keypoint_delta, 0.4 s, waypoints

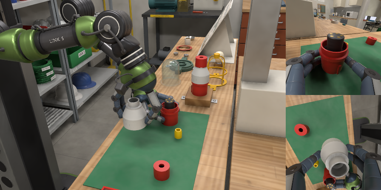R -37 372 594, -12 99 6, -89 -13 44, 55, tips 0 -36 145, 12 37 146, -12 36 146. L 59 467 743, 65 26 -71, -74 0 -68, 50, tips 0 33 145, 12 -34 146, -12 -34 146. Camera 492, -2 46 89, 100 5 0

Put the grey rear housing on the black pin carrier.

R587494625489498516503501464t500517497i500487498m500486498 L500500500510500510489500491t500484496i500513497m500515497
